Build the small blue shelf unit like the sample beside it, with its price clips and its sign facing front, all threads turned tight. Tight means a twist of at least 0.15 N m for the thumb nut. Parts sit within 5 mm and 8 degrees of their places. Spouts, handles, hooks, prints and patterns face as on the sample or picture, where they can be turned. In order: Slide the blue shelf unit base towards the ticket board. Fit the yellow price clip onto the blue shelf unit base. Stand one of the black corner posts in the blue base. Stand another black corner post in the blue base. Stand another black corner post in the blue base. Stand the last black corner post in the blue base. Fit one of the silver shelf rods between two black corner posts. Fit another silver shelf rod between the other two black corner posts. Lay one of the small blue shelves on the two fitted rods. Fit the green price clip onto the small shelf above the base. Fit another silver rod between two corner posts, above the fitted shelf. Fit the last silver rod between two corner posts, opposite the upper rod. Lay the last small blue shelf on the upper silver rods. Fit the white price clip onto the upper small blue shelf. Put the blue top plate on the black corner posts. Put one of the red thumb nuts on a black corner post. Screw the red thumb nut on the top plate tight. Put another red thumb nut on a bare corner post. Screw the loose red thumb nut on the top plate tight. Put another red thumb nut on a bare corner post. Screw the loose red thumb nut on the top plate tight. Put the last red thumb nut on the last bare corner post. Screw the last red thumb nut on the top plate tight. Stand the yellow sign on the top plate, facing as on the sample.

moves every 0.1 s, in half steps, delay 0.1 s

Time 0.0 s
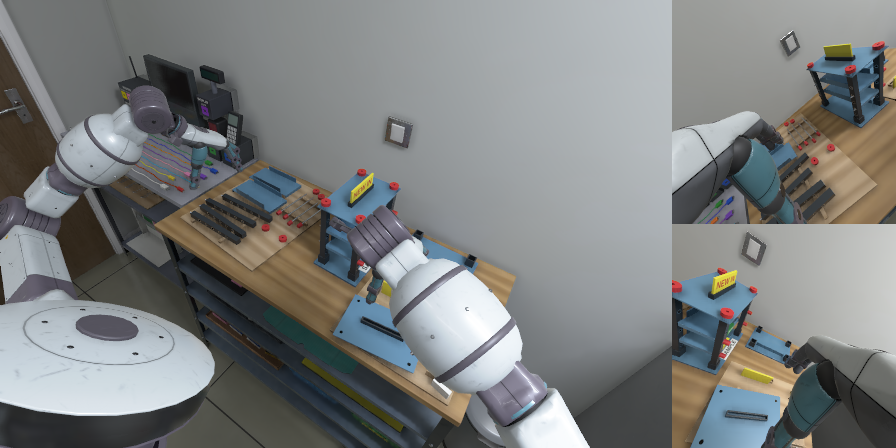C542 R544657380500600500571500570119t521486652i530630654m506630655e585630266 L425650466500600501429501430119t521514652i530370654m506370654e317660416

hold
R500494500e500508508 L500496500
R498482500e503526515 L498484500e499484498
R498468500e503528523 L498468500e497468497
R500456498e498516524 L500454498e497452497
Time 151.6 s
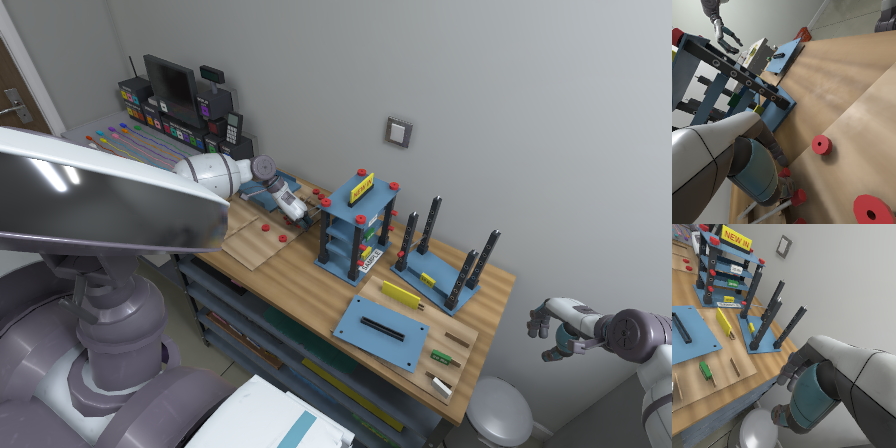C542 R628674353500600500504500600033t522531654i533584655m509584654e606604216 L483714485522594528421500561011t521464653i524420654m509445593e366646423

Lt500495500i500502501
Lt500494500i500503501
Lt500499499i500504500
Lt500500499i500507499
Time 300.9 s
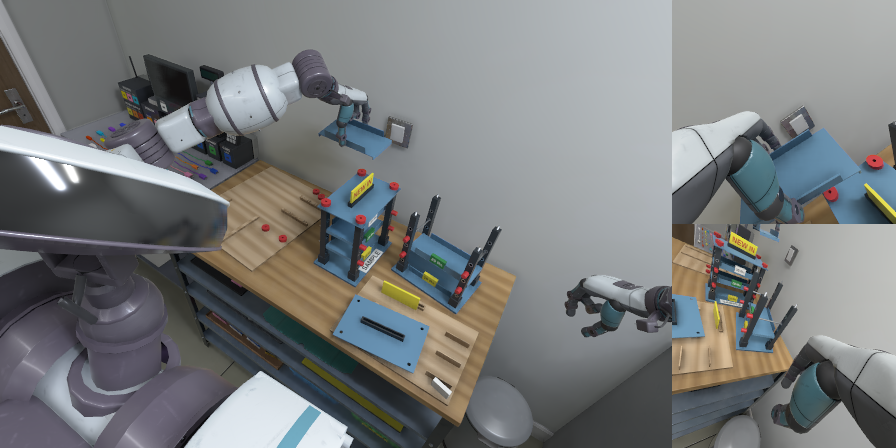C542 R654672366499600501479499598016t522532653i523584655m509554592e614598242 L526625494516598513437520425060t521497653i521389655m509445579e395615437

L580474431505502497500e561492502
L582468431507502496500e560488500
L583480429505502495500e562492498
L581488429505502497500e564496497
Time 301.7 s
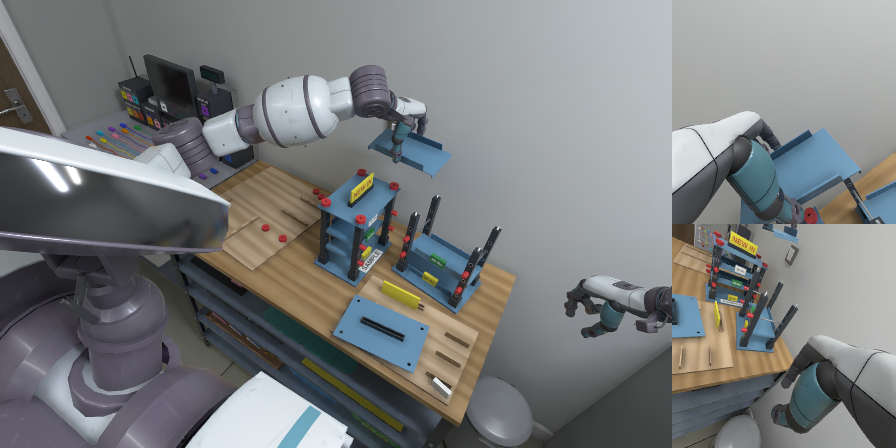C542 R654672366499600501479499598016t522532653i523584655m509554592e614598242 L561619465521596519437529428060t521497653i521389655m509445579e422613437

L578532430505502497500e567518485
L576540434505502495500e564520482
L572552439505502497500e560528481
L570554441505502495500e559530477
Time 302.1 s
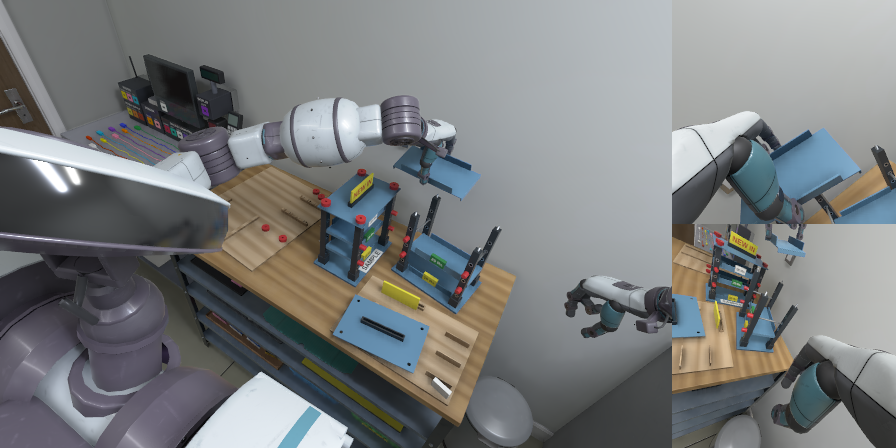C542 R654672366499600501479499598016t522532653i523584655m509554592e614598242 L578626451524594523437533430060t521497653i521389655m509445579e436615433

L567562442e557534477
L563560445505502497500e553534476
L548564456505502497500e540536479
L531554473e522530485
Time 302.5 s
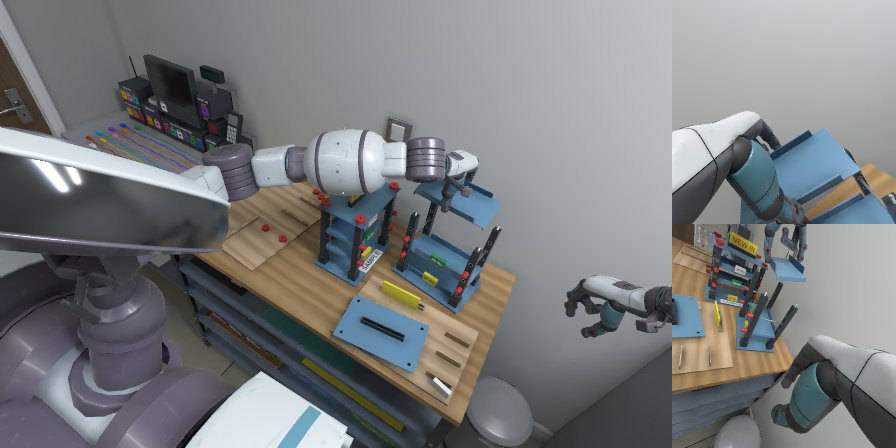C542 R654672366499600501479499598016t522532653i523584655m509554592e614598242 L593639439526593525436536432060t521497653i521389655m509445579e449622428

L513532489
hold
hold
hold
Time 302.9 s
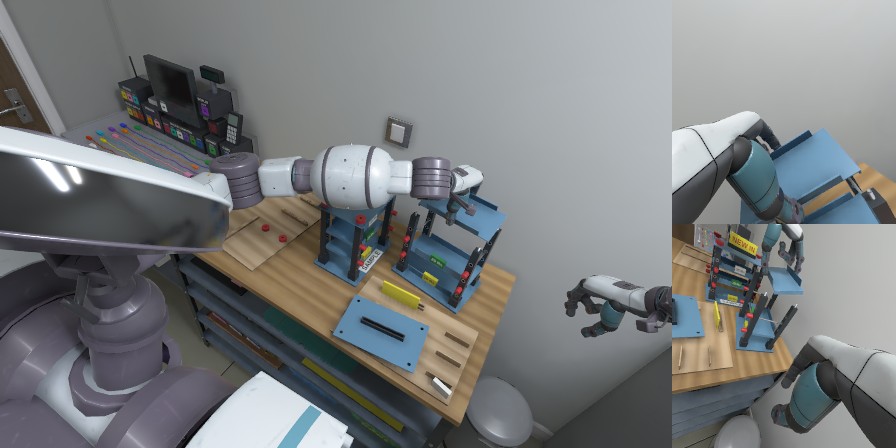C542 R654672367499600501479499598016t522532653i523584655m509554592e614598242 L596645437527593526437538432060t521497653i521389655m509445579e452627426

hold
hold
hold
hold
hold
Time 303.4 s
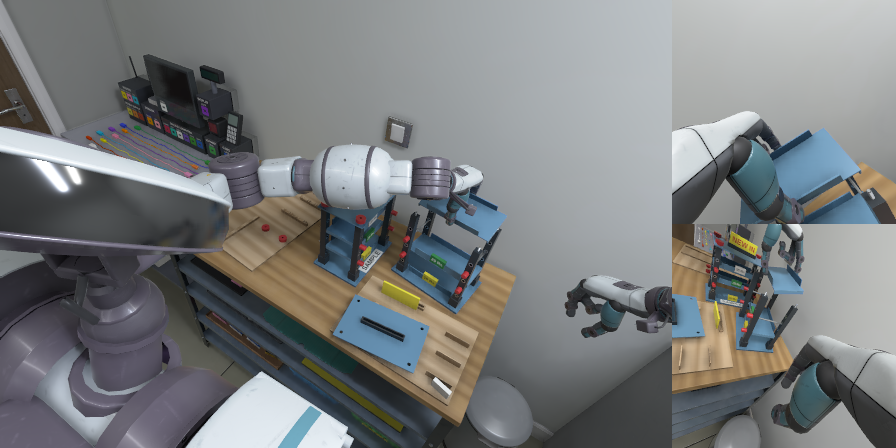C542 R654672366499600501479499598016t522532653i523584655m509554592e614598242 L596645437527593526437537432060t521497653i521389655m509445579e452627426

hold
L500520500t499481500i502517500m500499499
L500542500502498500500
L500560500
L502562500500500500500e495528495
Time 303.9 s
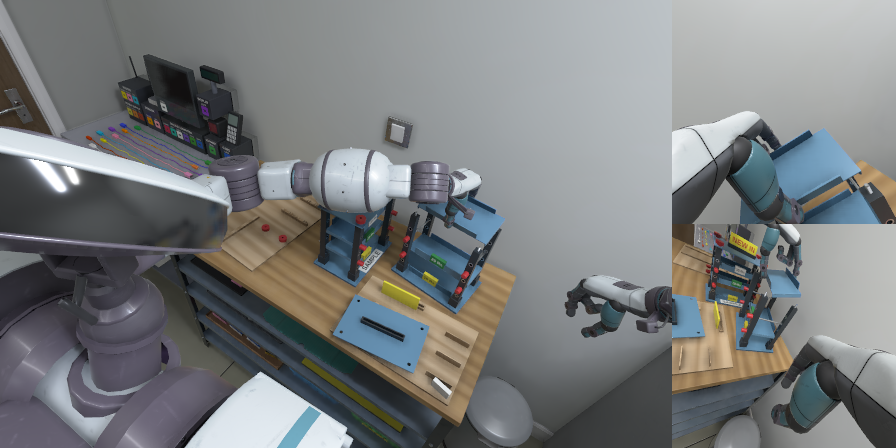C542 R654672366499600501479499598016t522532653i523584655m509554592e614598242 L595650437527593526437538432060t520497653i522389655m509444579e452629426

L502560500492500506500e501516494
L503550503487500513500
L505540505479500518500t502482500
L506534508476500523500
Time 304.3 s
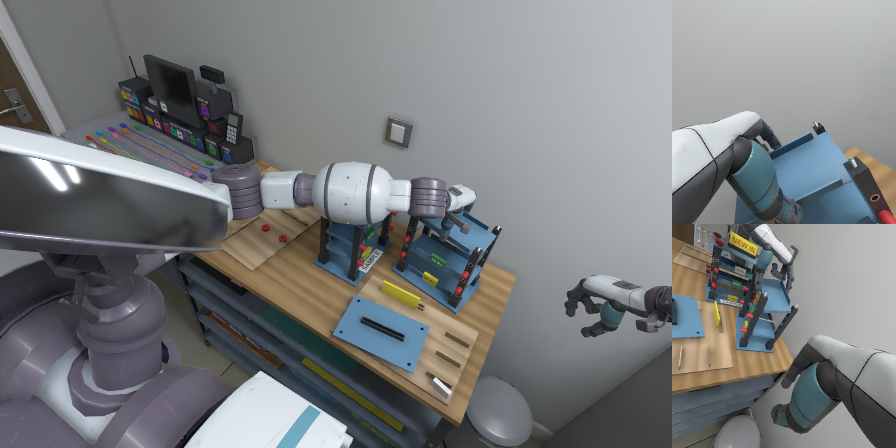C542 R654672366499600501479499598016t522532653i523584655m509554592e614598242 L596662437522595522435531430060t519497653i522389655m509444578e453633424

L508530508476500525500
L509530506476500521500
L505536503482500516500e528496486
L501536502489500510500e516502492
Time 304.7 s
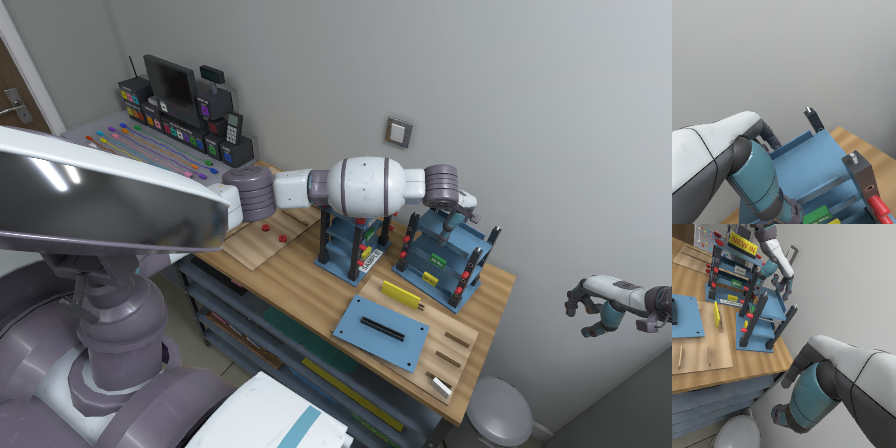C542 R654672366499600501479499598016t522532653i523584655m509554592e614598242 L597670438506600504432507427060t520497653i522389655m509444578e461632421

L500522502e505504495
hold
Lt502481500i500517500
hold
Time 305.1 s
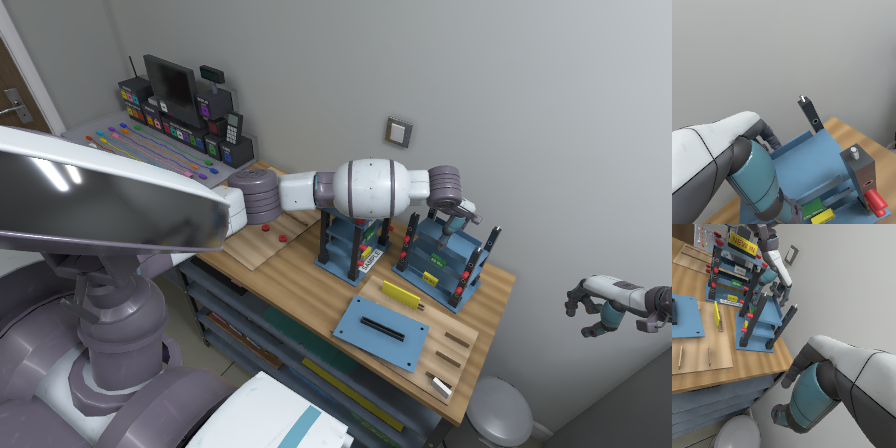C542 R654672367499600501479499598016t522532653i523584655m509554592e614598242 L597676438501600499432501427060t520497653i522389655m509444578e463632419

L500500500t502486501i501513501
L500500500t500496500i501505500
L500500500t499500500i501500500
L500500500t499501500i500499500
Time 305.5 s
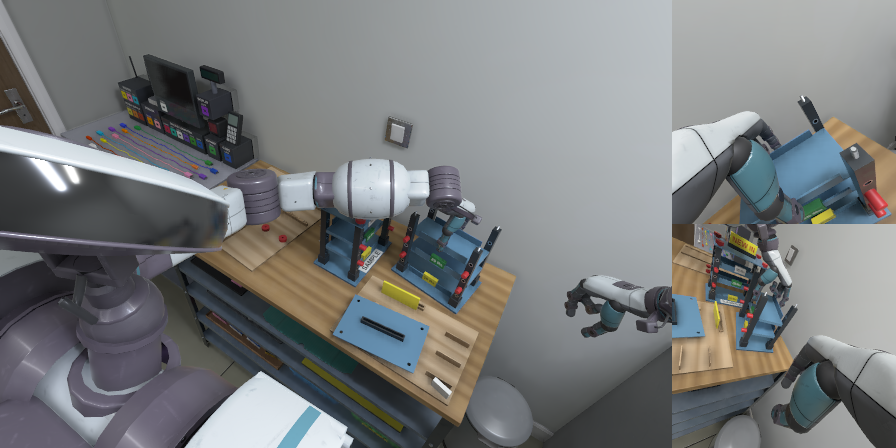C542 R654672366499600501479499598016t522532653i523584655m509554592e614598242 L597676438502600500432501427061t521497653i522388655m509444578e463633419

Lt499501500
Li500499500
Lt499503500i500498500
Lt500507500i500493500m500501504
Lt501507500i500492500m500502509
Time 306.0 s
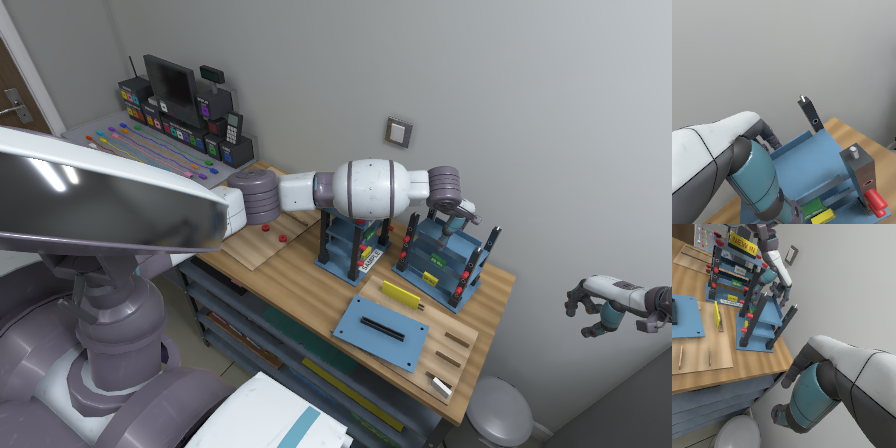C542 R654672366499600501479499598016t522532653i523584655m509554592e614598242 L597676438502600500432501427066t520501653i522385655m509444578e463633419

Lt501504500m500502509
Lm500501509
Lm500500506
hold
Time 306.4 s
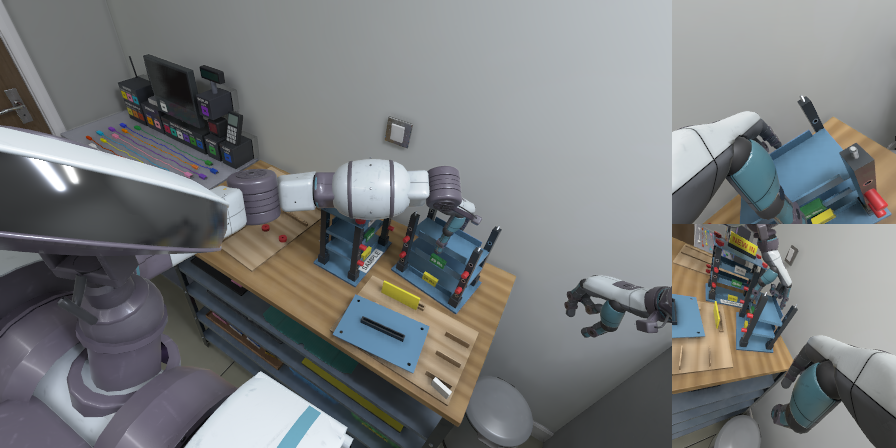C542 R654672366499600501479499598016t522532653i523584655m509554592e614598242 L597676438502600500432501427074t521506653i522378655m509446589e463633419

Li499501500m500499502
hold
hold
R471510491500494500500t500496500i500503500 L500470500
R440520484500488500500t499493500i499507500 L500440500
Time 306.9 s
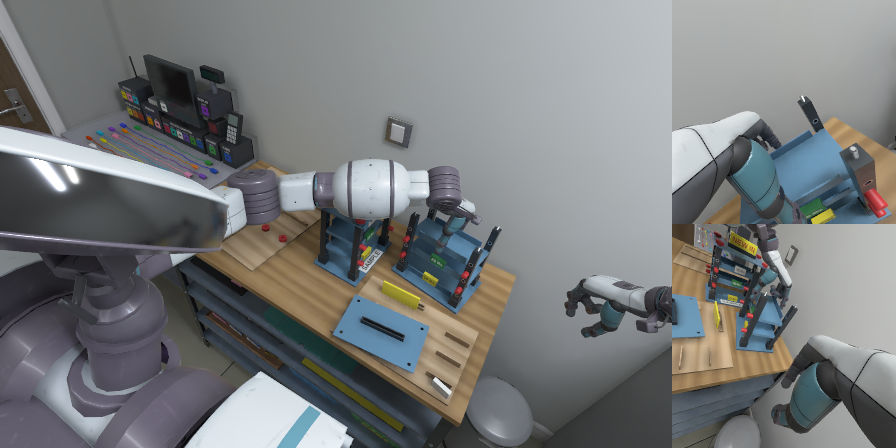C542 R654672366499600501479499598016t522532653i523584655m509554592e614598242 L597676438501600500432501427074t521506653i521379655m509445592e463633419

R417526476500484500500t500490500i499510500 L498412501500502502500
R406530473500482502500t500489500i499511500 L493404502e506444510
R402534472500480502500 L492394508499504504500e504436511
R404534473500478502500t500495500 L488396516499506504500e502438509
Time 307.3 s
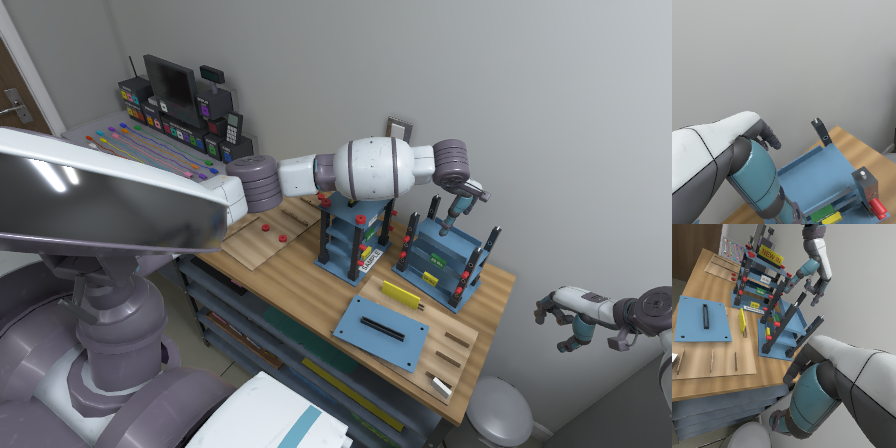C542 R635678361499600500467499594033t521521653i522595655m509554592e613600235 L596657438501600500431500428074t521506653i521379655m509445592e463624421

R404534473499478504500 L477404529496510507500
R404532473499480504500 L460416546496516509500
R402536472498480501500 L444448561493524511500
R401532474500480502500 L433472572491530510500
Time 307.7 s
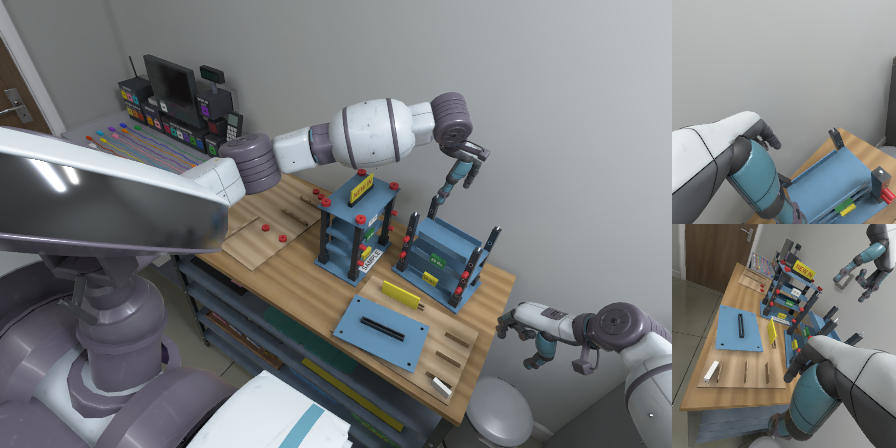C542 R615686355498600500453500588037t521518653i522597655m509554592e611603228 L589638446495600498424495435074t521506653i521379655m509445592e462612423

R403532477499480504500 L428492579491534510500
R403534475499480504500 L427504581491534510500e458494521
R406538473500480502500e499500496 L428510579494534509500e458496519
R411542475500482502500 L428508577495534505500e459502517
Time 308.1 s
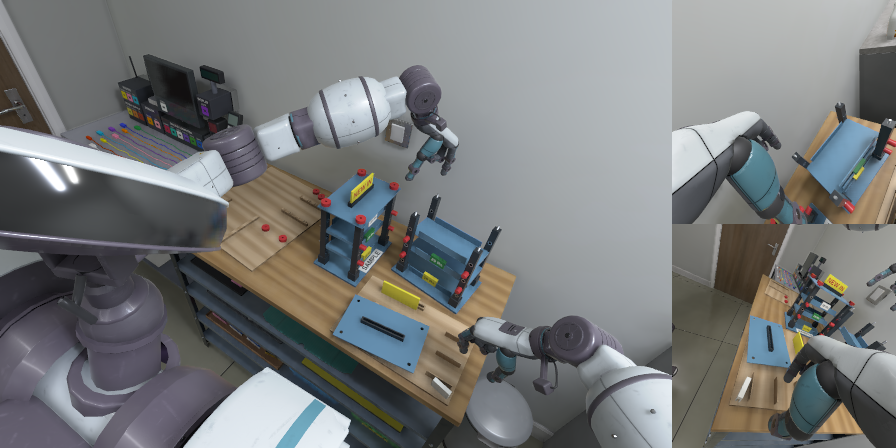C542 R593693349498600499440500580037t521518653i522598655m509554592e609605224 L573636462486599494411485456074t521506653i521379655m509445592e453611428

R430542481500486502500 L427506575496534501500e459506515
R452544484498490501500 L424510578497532497500e457510514
R477528492500494502500 L426512579498532493500e456512514
L426516577500532492500e458514513
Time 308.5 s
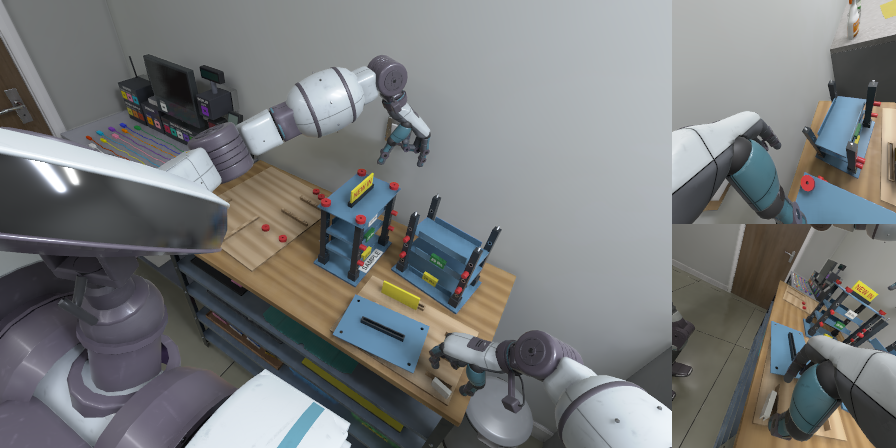C542 R580702345498600498433500574037t521518653i522598655m509554592e610605225 L557638479486599496403485480074t521506653i521379655m509445592e444612431

L427524575500532490500e459518509
L430536570501530488500
L438562559500524490500
L449580550500520490500
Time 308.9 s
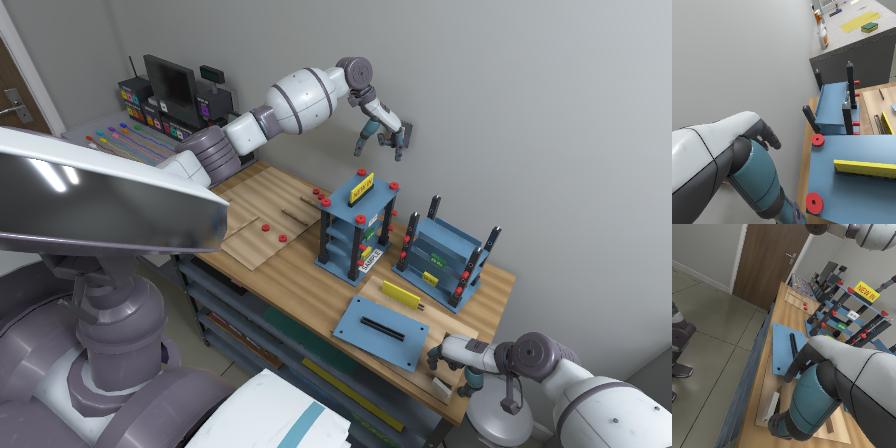C542 R580702345497600498433499574037t521518653i522598655m509554592e610605226 L542645494494600499400494502074t521506653i521379655m509445592e435616434

R501500502 L464592539502516492500
L475596527501512494500
L484588517
L489568510500504498500
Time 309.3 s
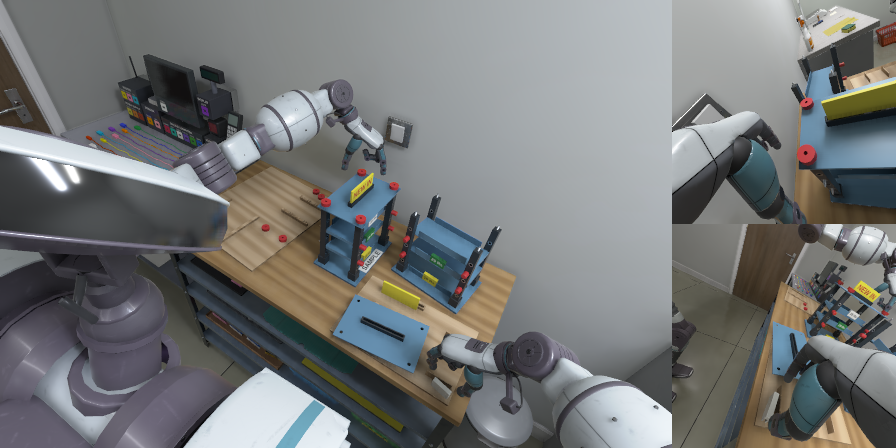C542 R580702345497600498433499574037t521518653i522598655m509554592e610605226 L535664502499600499401499513074t521506653i521379655m509445592e431626433

L495538503e494512499
hold
hold
hold
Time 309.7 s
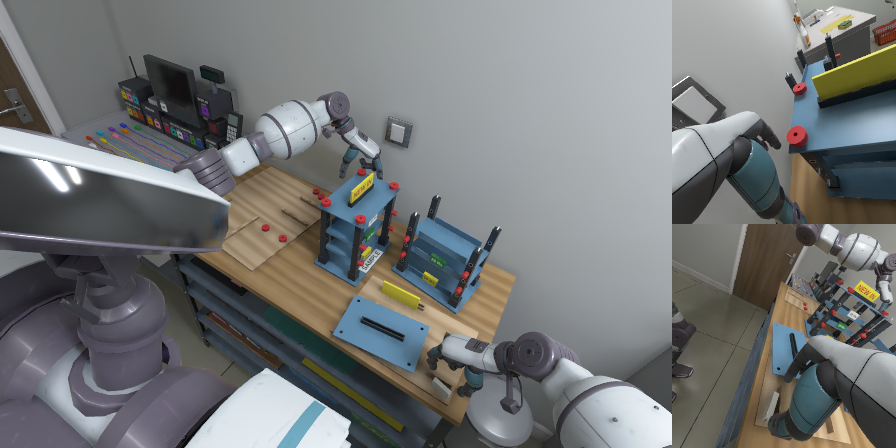C542 R580702345497600498433499574037t521518653i522598655m509554592e610606226 L534671502500600500401500514074t521506653i521379655m509445592e431630433

hold
hold
hold
R498518500501498496500
R499534498501496494500
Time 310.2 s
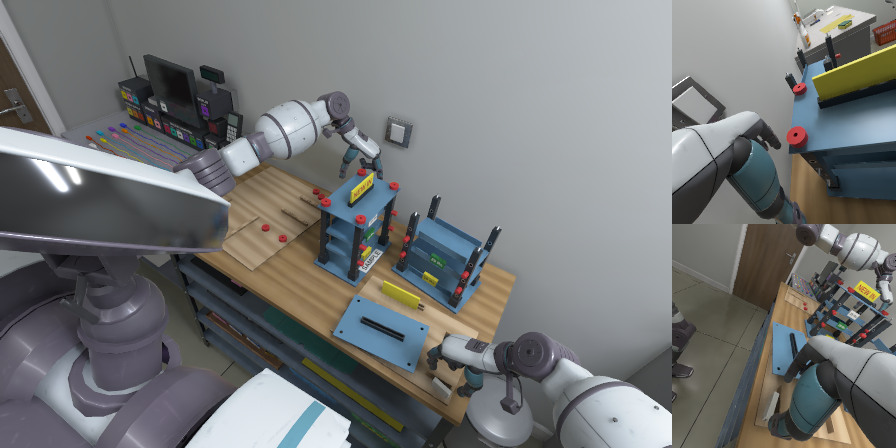C542 R580702345497600498433499574037t521518653i522598655m509554592e610606226 L534671502500600500401500514074t521506653i521379655m509445592e431630433

R499536498501498494500
R500530498
R500526500
R500524500
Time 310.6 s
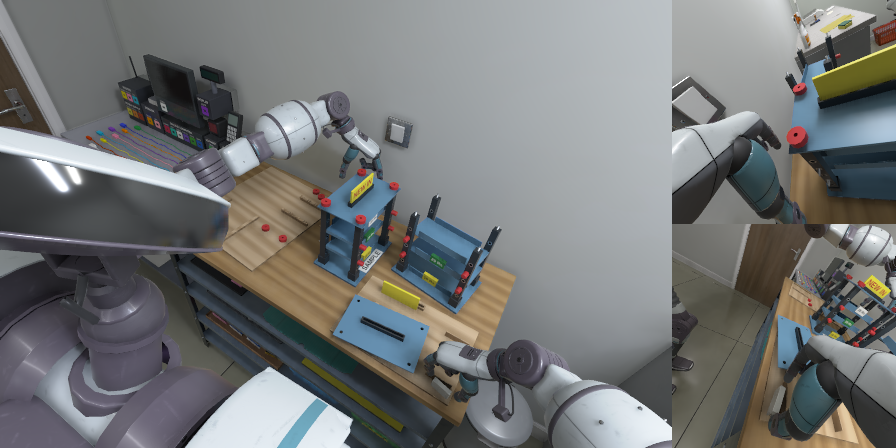C542 R580710345500600499432501573037t521518653i522598655m509554592e611606228 L534671502500600500401500514074t521506653i521379655m509445592e431630433

R500514500
hold
hold
R500502500
R500506500
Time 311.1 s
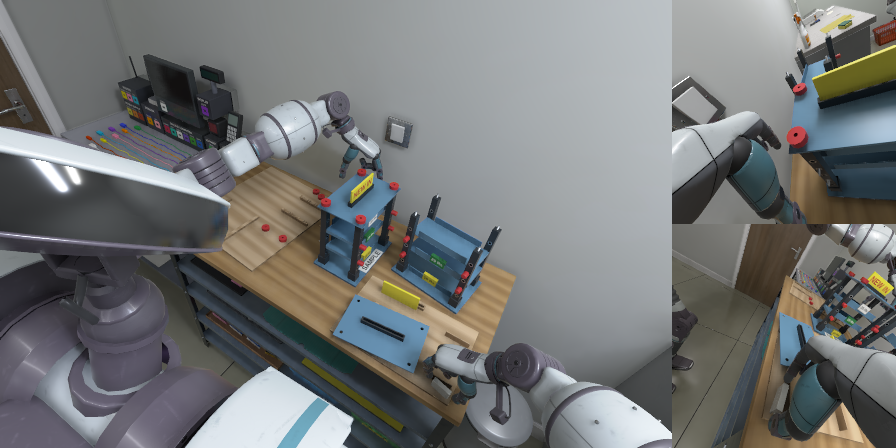C542 R580712345500600499432501573037t521518653i522598655m509554592e611607229 L534671502500600500401500514074t521506653i521379655m509445592e431630433

hold
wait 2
Rt500505500i500497500
Rt500507500i500495500
Ri500495500
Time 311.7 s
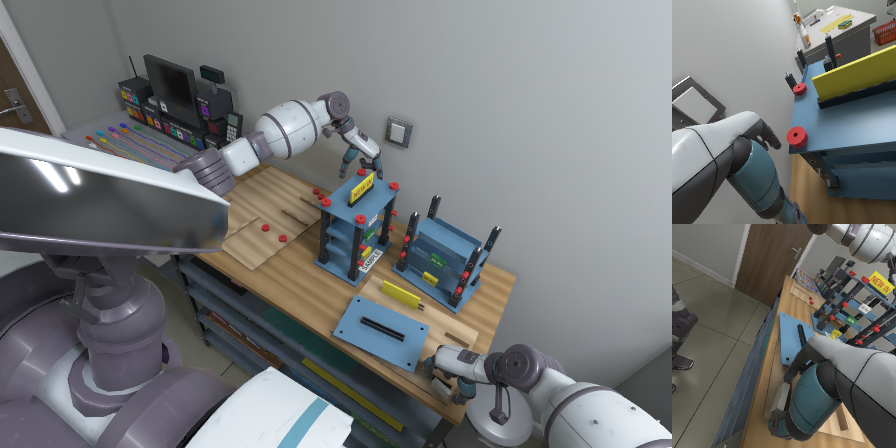C542 R580713345500600499432501573036t521519653i522597655m509554592e611607229 L534671502500600500401500514074t521506653i521379655m509445592e431630433

Rt500505500i500495500
Rt500504500i500495500
Rt500504500i501495500
Rt501503499
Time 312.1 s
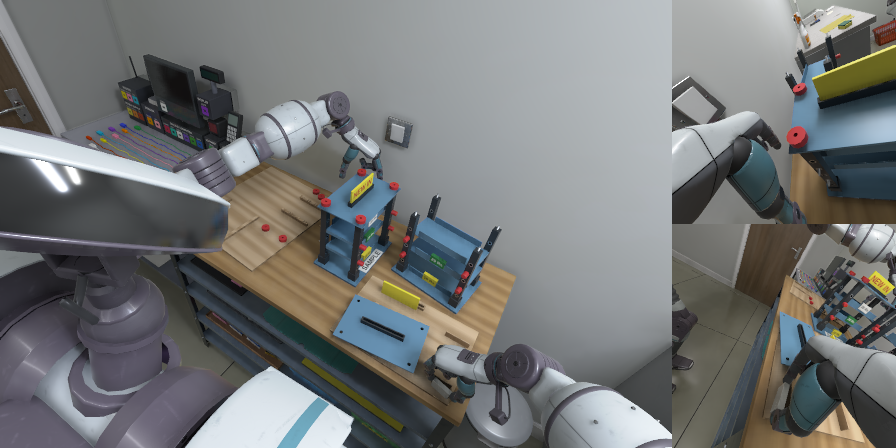C542 R580713345500600499432501573027t521526654i522592655m509554592e611607229 L534671502500600500401500514074t521506653i521379655m509445592e431630433

Rt501507498i501492498m500500497
Rt501511498i501489498m500499496
hold
R500496500t501512498i501489498m500500496
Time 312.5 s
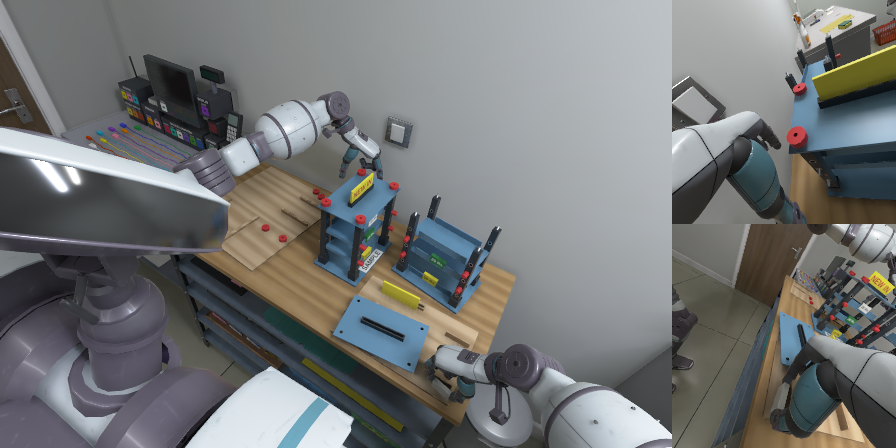C542 R580713345500600499432501573025t521526653i522590654m509554589e611607229 L534671502500600500401500514074t521506653i521379655m509445592e431630433

R500488500m500500496
R500478500m500500496
R500472500m500500496
R500466500
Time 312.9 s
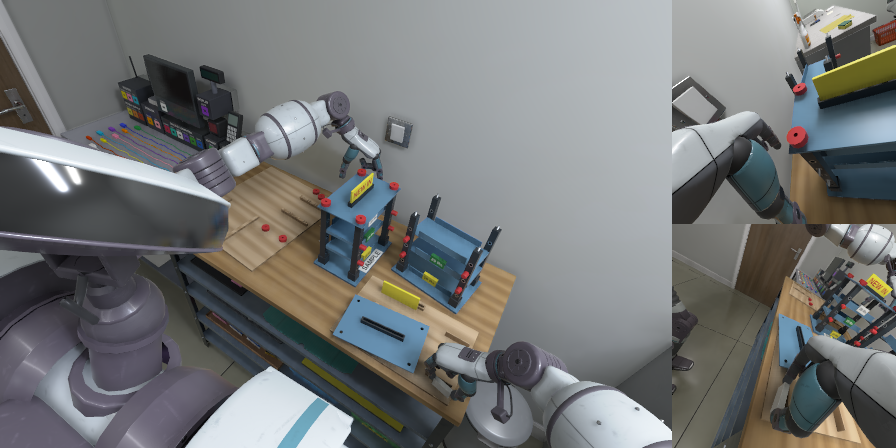C542 R580710345500600499432501573025t522527653i522590654m509554585e611607228 L534671502500600500401500514074t521506653i521379655m509445592e431630433

R500462500m500500496
R500468500
Rm500501497
hold
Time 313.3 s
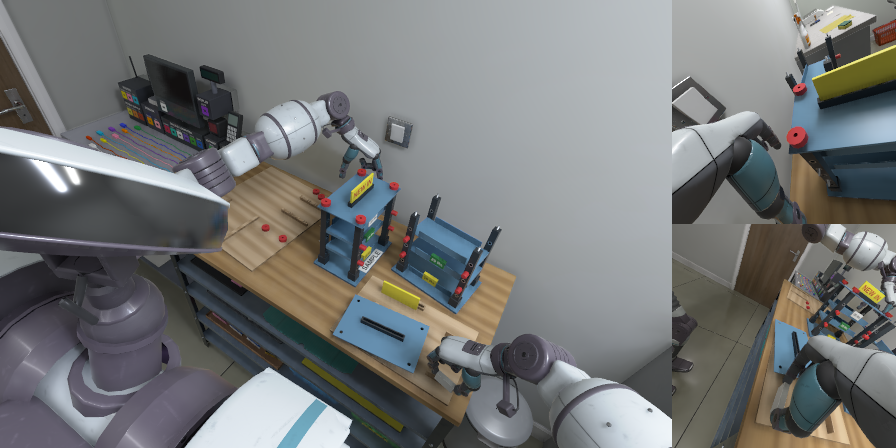C542 R580703345501600499432501573025t522527653i522590654m509554581e610606225 L534671502500600500401500514074t521506653i521379655m509445592e431630433

hold
hold
hold
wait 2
R496496499500510500500
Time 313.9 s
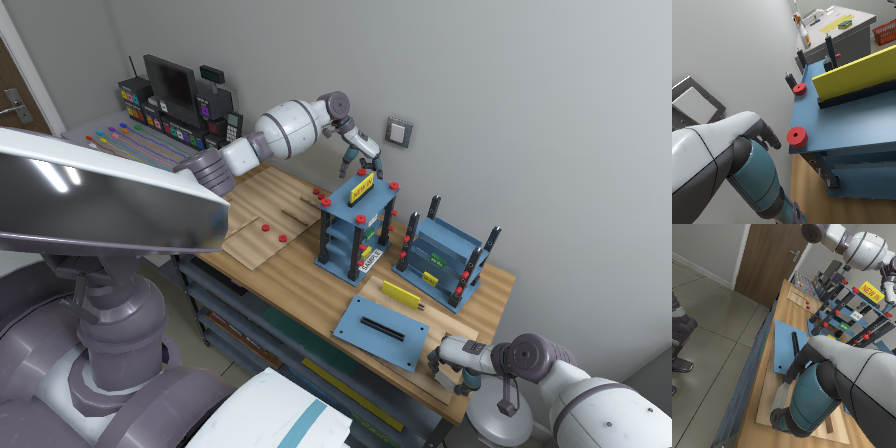C542 R580703345500600499432501573026t522527653i522590654m509555579e610606225 L534671502500600500401500514074t521506653i521379655m509445592e431630433

R493490496500524500500
R489486493500532500500 L500500500
R487486493500536500500
R487486493500540500500
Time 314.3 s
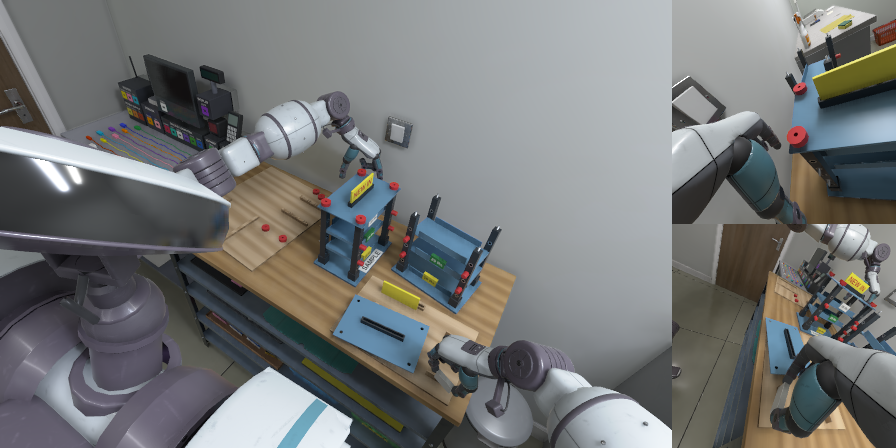C542 R578701344500600499446501584026t522527653i522590654m509555579e608607221 L534671503500600500401500514074t521506653i521379655m509445592e431630433

R487486493500540500500
R487486493500538500500
R487486495500538500500
R487486493500540500500
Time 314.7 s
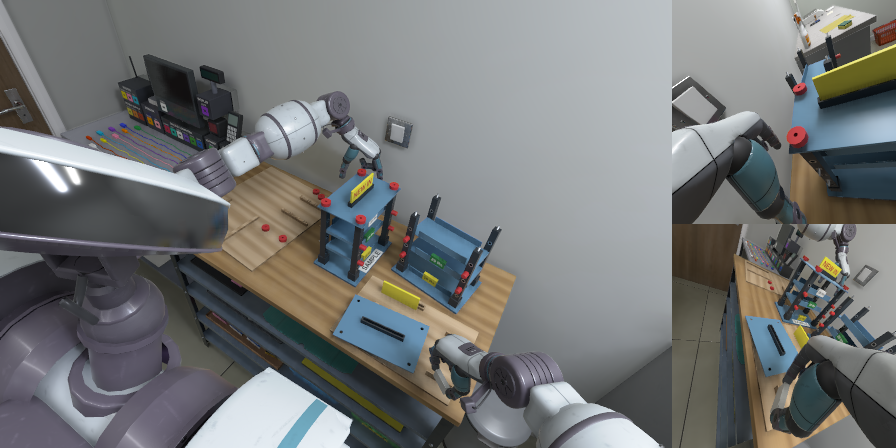C542 R576698343500600498472502596026t522527653i522590654m509555579e605608214 L534671502500600500401500514074t521506653i521379655m509445592e431630433

R487484495500540500500
R488484499500540500500
R492482508500540500500
R497478522500538500500
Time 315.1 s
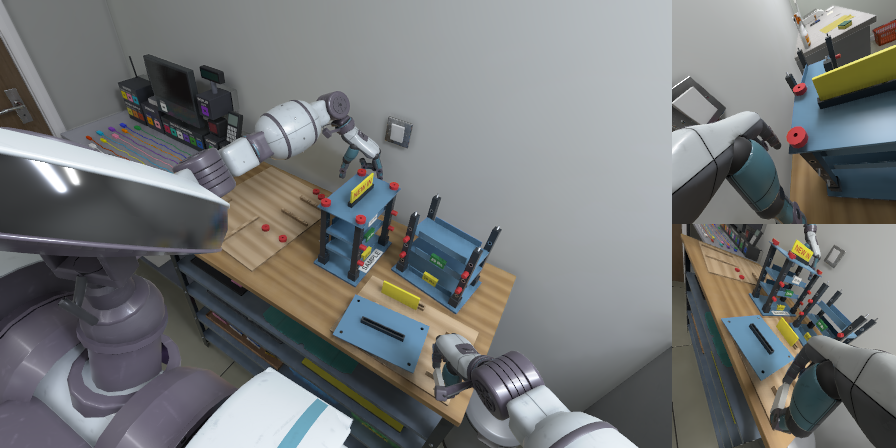C542 R573695342499600498501502600026t522527653i522590654m509555579e603608210 L534671502500600500401500514074t521506653i521379655m509445592e431630433

R498472534498538500500
R501468546499540498500
R505466557500540498500e533476584
R508462568500538500500e534470599
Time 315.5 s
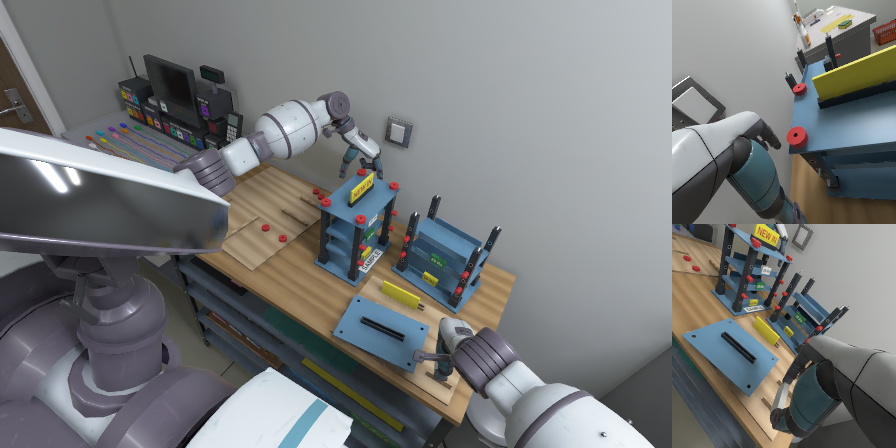C542 R573689350499600498530502595026t522527653i522590654m509555579e607607219 L534671502500600500401500514074t521506653i521379655m509445592e431630433

R511458575498538500500
R510460577498540500500
R511458581499540498500
R511458583499538498500
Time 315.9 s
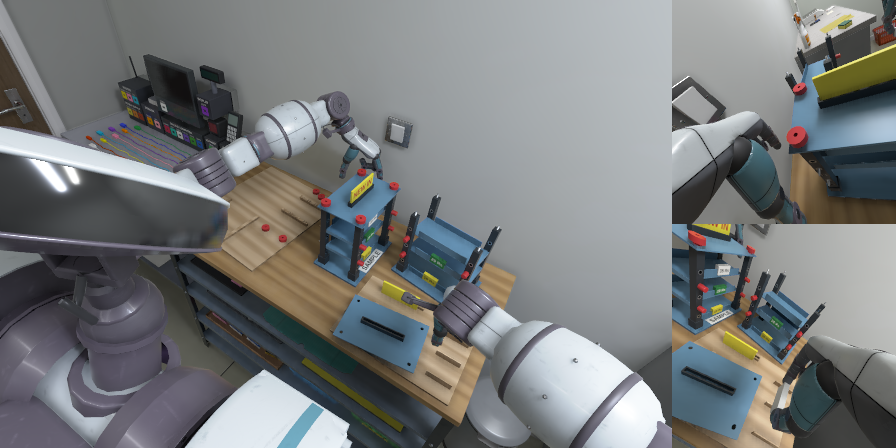C542 R576680366498600498556503583026t522527653i522590654m509555579e614600241 L534671502500600500401500514074t521506653i521379655m509445592e431629433

R511458583498538500500e508464621
R511458583498540500500e502462620
R511456583499540498500e497466616
R510460580499538498500e489468615
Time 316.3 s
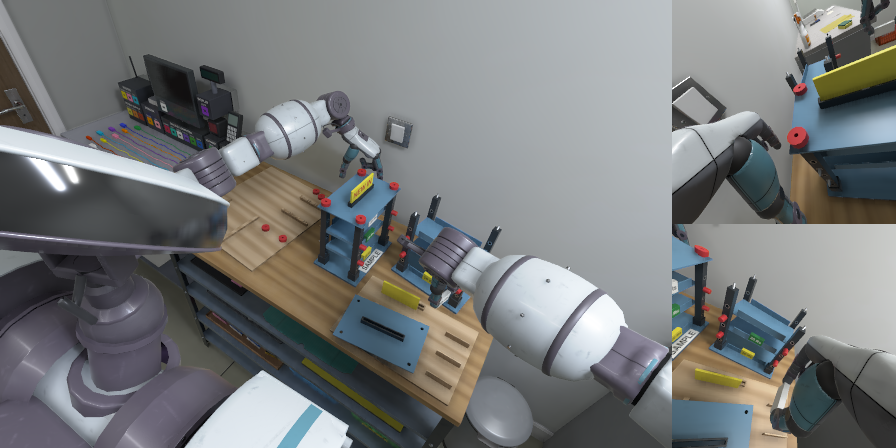C542 R578671384498600498578503563026t522527653i522590654m509555579e616593266 L534671502500600500401500514074t521506653i521379655m509445592e431629433

R511458581499538498500e485468607
R512458579500538498500e480472602
R511462575500538500500e477480597
R510468568498540500500e473480594
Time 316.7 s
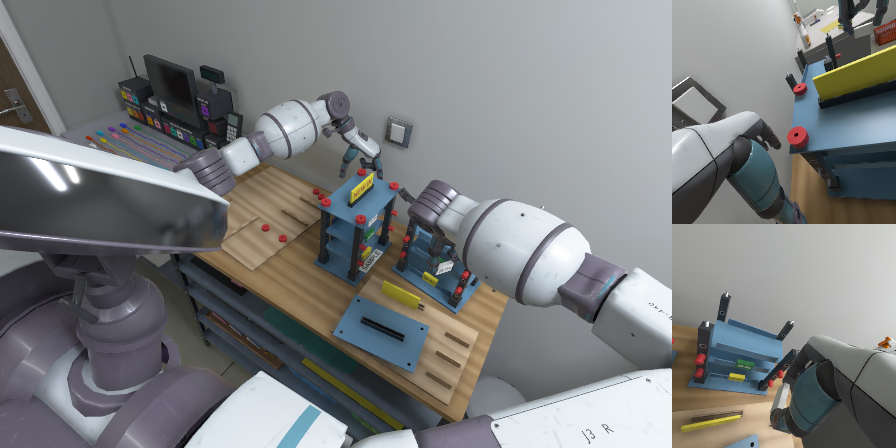C542 R580662401497600498592503538026t522527653i522590654m509555579e613587289 L534671503500600500401500514074t521506653i521379655m509445592e431629433

R511472564499540498500e470482590
R511478558499538498500e471488579
R511486550499538498500e470492573
R511494540500538498500
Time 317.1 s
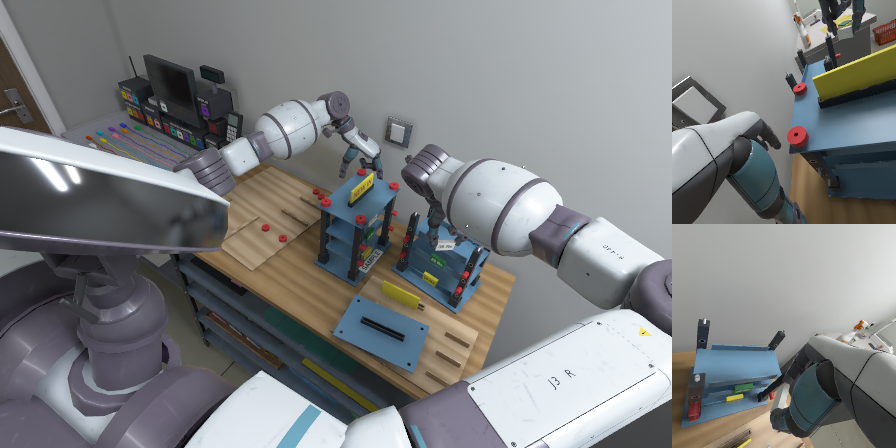C542 R583656414497600498599503510026t522527653i522590654m509555579e607583307 L534671503500600500401500514074t521506653i521379655m509445592e431629433

R511500531500538498500
R510506525500538500500e476498550
R509508523498538500500e469478550
R509506521498540500500e463462551
